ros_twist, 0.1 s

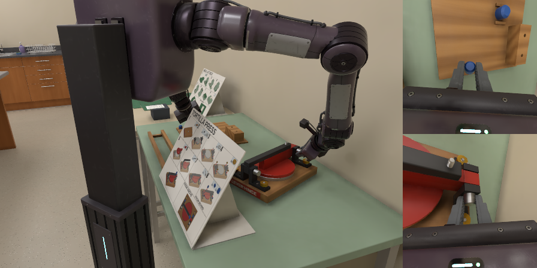R 499 -361 906, 53 58 -61, 83 -24 50, 19. L 491 127 922, 48 -10 -87, 64 -64 43, 18. Base. Camera -568 -616 1396, 77 52 -37, 55 -83 -2

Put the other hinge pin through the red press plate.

right_twist: {linear: {x: 0.000, y: 0.000, z: 0.000}, angular: {x: 0.00, y: 0.00, z: 0.00}}
right_gripper: {position: 0.000}
left_twist: {linear: {x: 0.033, y: -0.279, z: -0.001}, angular: {x: -0.70, y: 0.27, z: -0.05}}
left_gripper: {position: 0.000}
cmd_vel: {linear: {x: 0.000, y: 0.000}, angular: {z: 0.00}}
